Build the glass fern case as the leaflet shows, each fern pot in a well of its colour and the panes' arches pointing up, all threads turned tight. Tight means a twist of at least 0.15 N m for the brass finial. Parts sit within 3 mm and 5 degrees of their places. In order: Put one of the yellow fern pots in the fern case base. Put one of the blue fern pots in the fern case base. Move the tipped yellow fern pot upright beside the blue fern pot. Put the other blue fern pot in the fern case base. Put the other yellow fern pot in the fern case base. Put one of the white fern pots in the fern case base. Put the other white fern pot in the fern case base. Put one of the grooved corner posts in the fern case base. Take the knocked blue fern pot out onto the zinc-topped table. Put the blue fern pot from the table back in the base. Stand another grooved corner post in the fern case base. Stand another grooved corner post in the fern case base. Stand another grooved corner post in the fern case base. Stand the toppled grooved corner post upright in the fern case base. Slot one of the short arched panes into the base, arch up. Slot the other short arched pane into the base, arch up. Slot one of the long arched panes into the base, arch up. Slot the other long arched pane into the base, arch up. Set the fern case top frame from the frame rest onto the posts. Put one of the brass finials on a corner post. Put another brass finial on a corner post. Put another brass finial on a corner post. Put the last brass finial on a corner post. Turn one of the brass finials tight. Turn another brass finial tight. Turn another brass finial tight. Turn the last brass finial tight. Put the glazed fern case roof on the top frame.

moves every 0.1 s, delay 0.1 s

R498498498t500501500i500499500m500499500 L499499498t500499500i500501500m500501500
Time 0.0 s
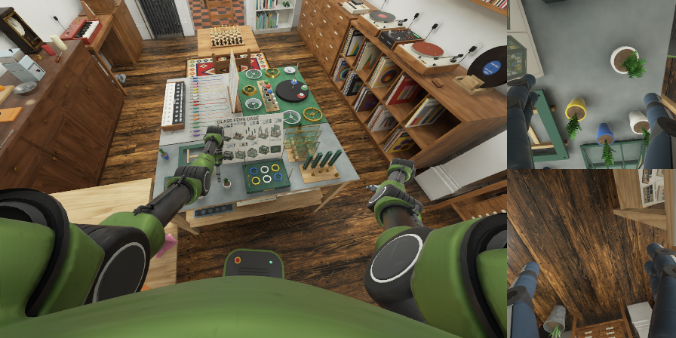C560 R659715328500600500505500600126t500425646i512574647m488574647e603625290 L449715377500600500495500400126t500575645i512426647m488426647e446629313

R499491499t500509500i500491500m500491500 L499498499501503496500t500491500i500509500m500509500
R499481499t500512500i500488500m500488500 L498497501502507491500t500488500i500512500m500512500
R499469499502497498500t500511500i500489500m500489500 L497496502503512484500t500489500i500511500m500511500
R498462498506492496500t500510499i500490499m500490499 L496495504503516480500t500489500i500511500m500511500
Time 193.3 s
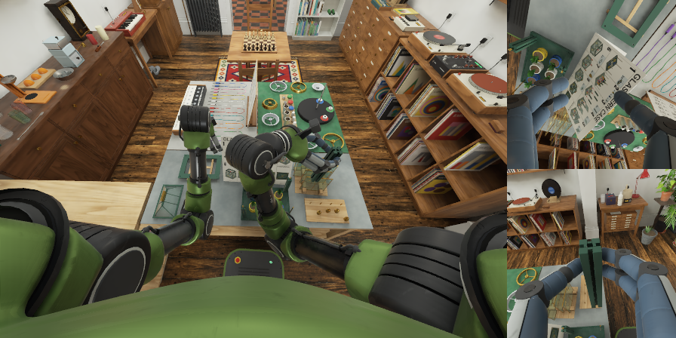C559 R548591313591540497497499400016t500484644i512517646m488517646e523646271 L457640364513598512462494592055t500536645i512464647m488464646e448649283

R503499499
hold
hold
hold
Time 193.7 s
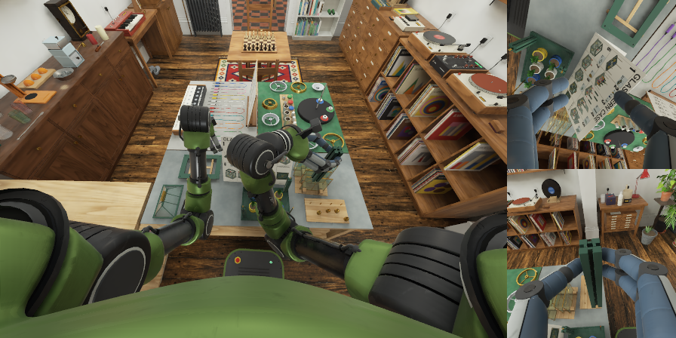C559 R548591313591540497497499400016t500484644i512517646m488517646e523646271 L457640364513598512462494592055t500536645i512464647m488464646e448649283

hold
R500500498 L501500499
R500503498e500503501 L501503499e500503501
R500508498e500508501 L501507499e500508501
R501513498e500514501 L500513498e500514501
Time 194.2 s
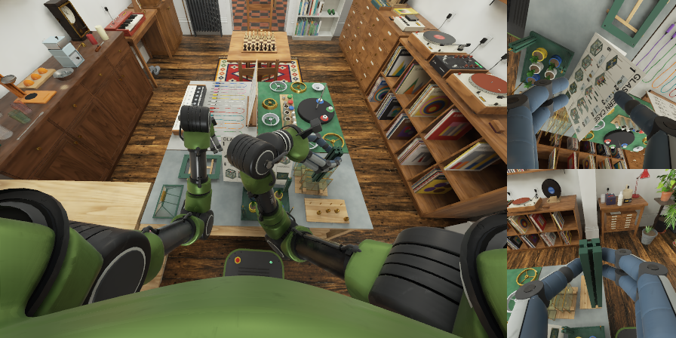C559 R548591313591540497497499400016t500484644i512517646m488517646e523646271 L457640365513598512462494592055t500536645i512464647m488464646e448648283

R501518499e499519502 L500518498e500519501
R501523499e500524501 L500524499e500524500
R500528499e502527499 L501529499e500527499
R500532498t500516494m500484493e504529497 L501532499e500528497
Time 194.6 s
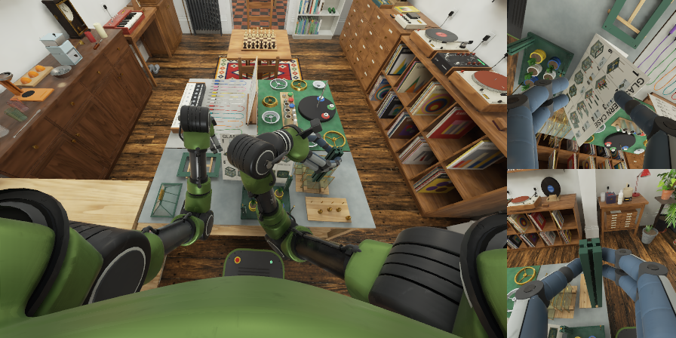C559 R548591313591540497497499400016t500484644i512517646m488517646e523645271 L457640364513598512462494592055t500536645i512464647m488464646e448648283

R500531498e504529497 L501531498e500528497
R501529498e502528499 L500528498e500527499
R501527498e500527501 L500526498e500527501
R501527499e500527502 L500526499e500527502
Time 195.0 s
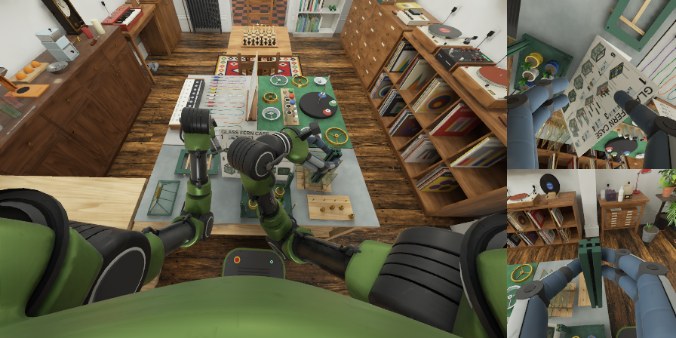C559 R548592313591540497497499400016t500483645i512517646m488517646e524646270 L457641364513598512462494592055t500536645i512464647m488464646e448648282

R501527499e500527501 L501527499e500527501
R500526499e499526502 L501526499e500527501
R500526499e500527501 L501526499e500527501
R500527498e500527500 L501527499e500527500
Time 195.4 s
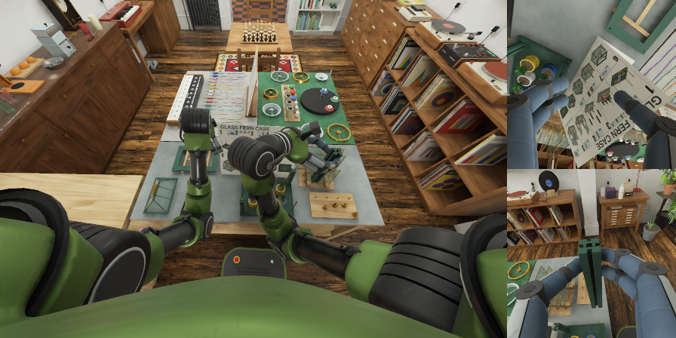C559 R548592313591540497497499400016t500483645i512517646m488517646e524646270 L457641364513598512462494592055t500536645i512464647m488464646e448648282

R501527498e500527500 L500526499e500527501
R501526498e500527501 L500526499e500527501
R501526499e500527501 L500526499e500527501
R500526499e499526502 L501526499e500527501
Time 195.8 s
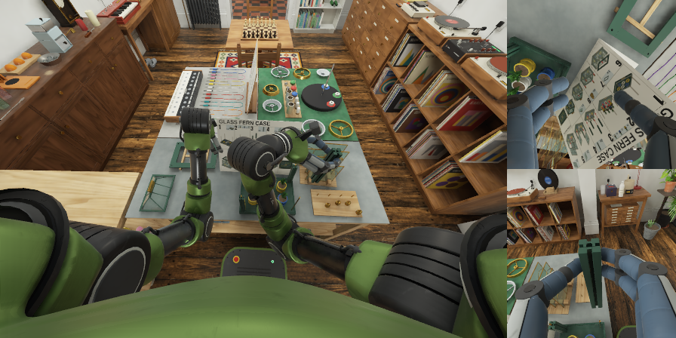C559 R548592313591540497497499400016t500483645i512517646m488517646e524646270 L457641365513598512462494592055t500536645i512464647m488464646e448648282

R500527499e500527501 L501527499e500527500
R500526498e499526502 L501525498e500527501
R501526498e500527501 L500526498e500527501
R501526498e500527501 L500526499e500527501
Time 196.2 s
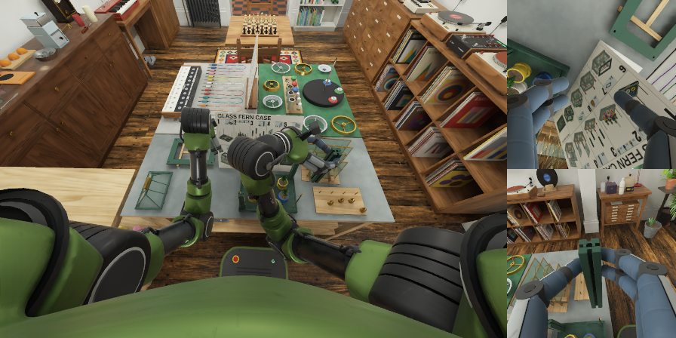C559 R548592313591540497497499400016t500483645i512517646m488517646e524646270 L457641364513598512462494592055t500536645i512464647m488464646e448648282

R501526499e500527501 L500526499e500527501
R501527499e500527501 L501527499e500527501
R500527499e500527501 L501527499e500527501
R500527499e500527501 L501527499e500527501
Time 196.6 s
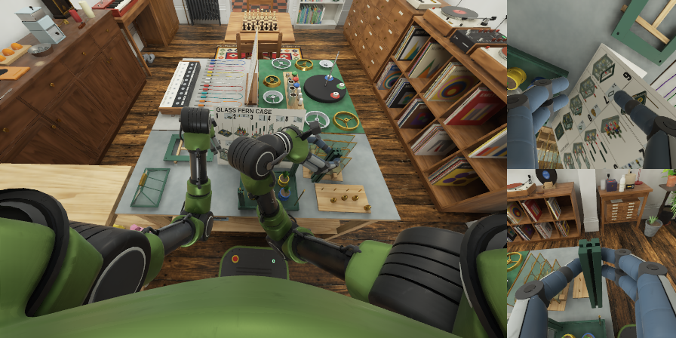C559 R548592313591540497497499400016t500483645i512517646m488517646e524645270 L457641365513598512462494592055t500536645i512464647m488464646e448648282

R500526499e500527501 L500526499e500527501
R501526499e500527501 L500526499e500527501
R501525498e499526502 L500525499e500527501
R501523498e497525503 L501523499e500526503
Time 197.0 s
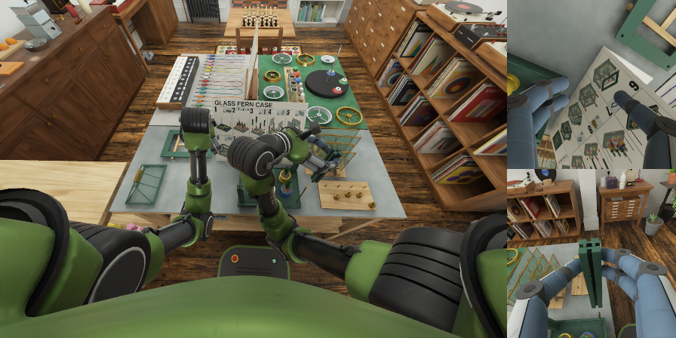C559 R548592313591540497497499400016t500483645i512517646m488517646e524645270 L457641365513598512462494592055t500536645i512464647m488464646e448648282

R500519498e495522505 L501519499e501524505
R500514499e496517504 L501513499e501518504
R500508499e498510503 L500508498e500510503
hold
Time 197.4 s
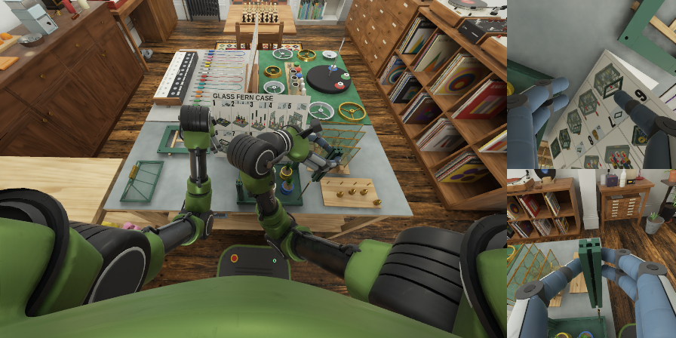C559 R548591313591540497497499400016t500483645i512517646m488517646e523645271 L457639365513598512462494592055t500536645i512464647m488464646e448648283

hold
L501500499
hold
hold
hold
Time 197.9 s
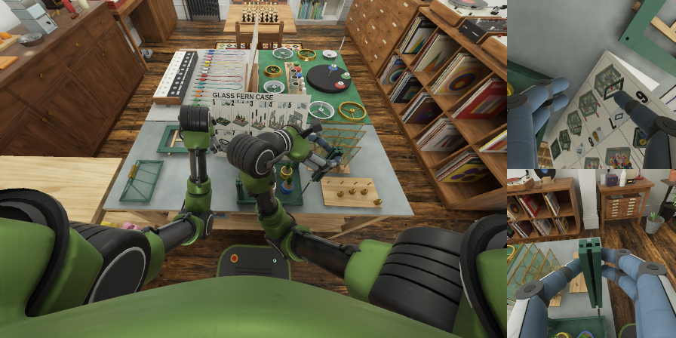C559 R548591313591540497497499400016t500483645i512517646m488517646e523646271 L457640365513598512462494592055t500536645i512464647m488464646e448649283

R500498499500500499500
R500497498500500498500
R499497498500500497500
R499499498500500496500
R499502498
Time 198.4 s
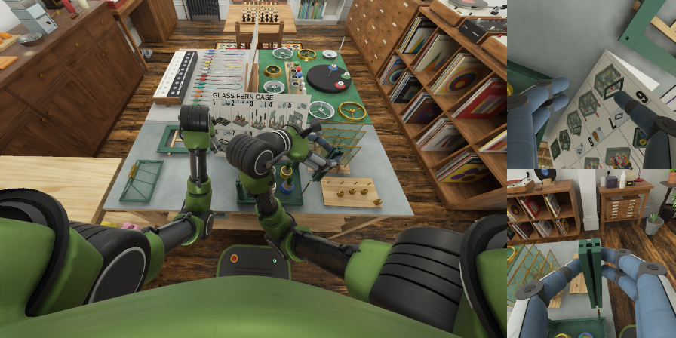C559 R548590313592539497497499400016t500483645i512517646m488517646e523646271 L457640365513598512462494592055t500536645i512464647m488464646e448649283

R500504498500501497500
hold
hold
hold
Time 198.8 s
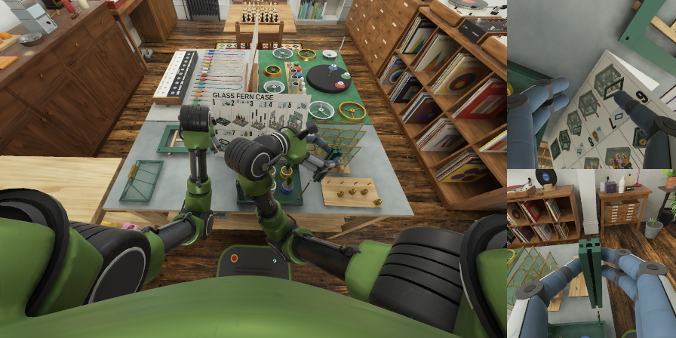C559 R548591313593535496496499400016t500483645i512517646m488517646e524647269 L457640365513598512462494592055t500536645i512464647m488464646e448649283

hold
R496500498501499500500
R491500498501499499500
R487500497
R487500498
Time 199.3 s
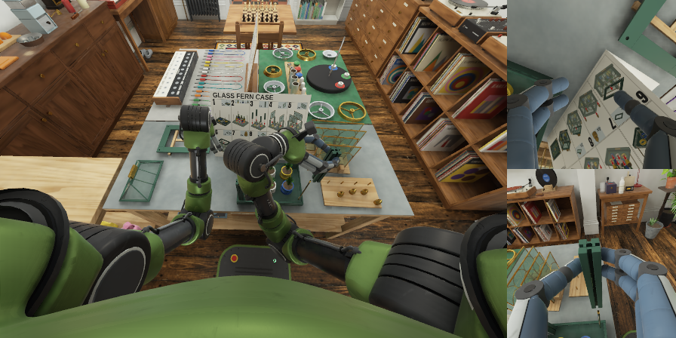C559 R547591313594535497497500400016t500483645i512517646m488517646e524647269 L457640365513598512462494592055t500536645i512464647m488464646e448649283

R491501498
R496502499
R499504499
R501504499
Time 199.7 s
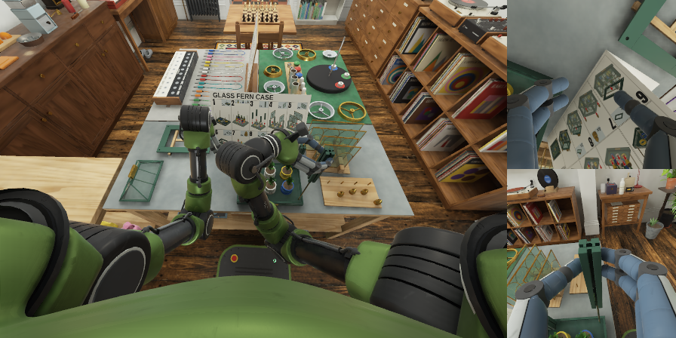C559 R543591313594534497497500400016t500483645i512517646m488517646e523647268 L457640365513598512462494592055t500536645i512464647m488464646e448649283

R501505498
R501505498
hold
hold
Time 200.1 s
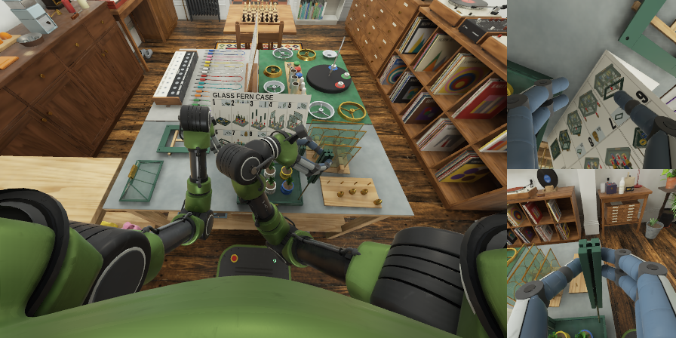C559 R543593313594534497497500400016t500483645i512517646m488517646e524648267 L457640365513598512462494592055t500536645i512464647m488464646e448649283

hold
hold
R500511499
R500523499
R500540499
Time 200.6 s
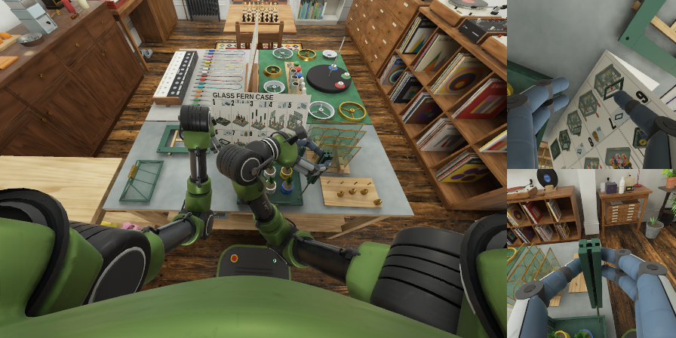C559 R543594313594534497497500400016t500483645i512517646m488517646e525648266 L457640365513598512462494592055t500536645i512464647m488464646e448649283

R501552499
R501562499
R501567499
R501565499
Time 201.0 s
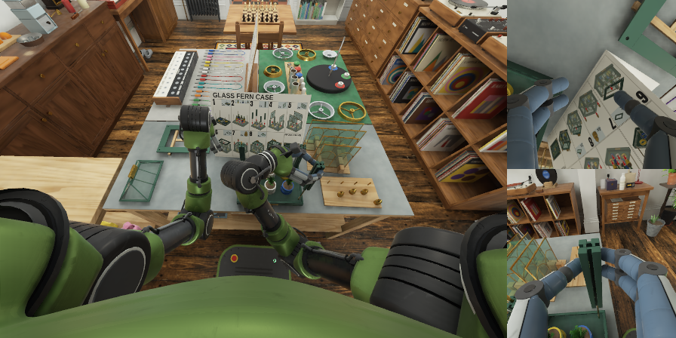C559 R543610313594534497497500400016t500483645i512517646m488517646e535653257 L457640365513598512462494592055t500536645i512464647m488464646e448649283

R500559499
R500547499
R500535499
R500524499
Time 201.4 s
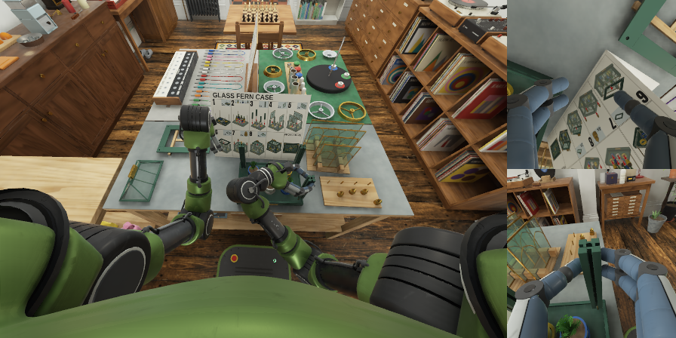C559 R543630313594534497497500400016t500483645i512517646m488517646e546655248 L457640365513598512462494592055t500536645i512464647m488464646e448649283

R500517499
hold
R500504499
hold
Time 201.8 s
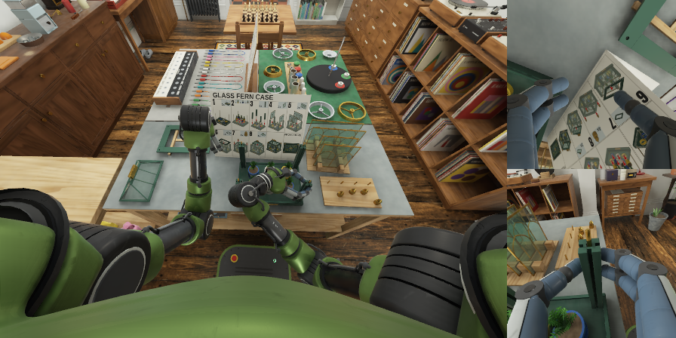C559 R543637313594534497497500400016t500483645i512517646m488517646e549656246 L457640365513598512462494592055t500536645i512464647m488464646e448649283

hold
Rt500513496i500488496m500488496
R500499499t500504499i500496499m500496499
R500500499t500499500i500501500m500501500
Rt500498500i500502500m500502500
Rt500497500i500503500m500503500 L500499499
R501499499t500496500i500504500m500504500
Rt500495500i500505500m500505500
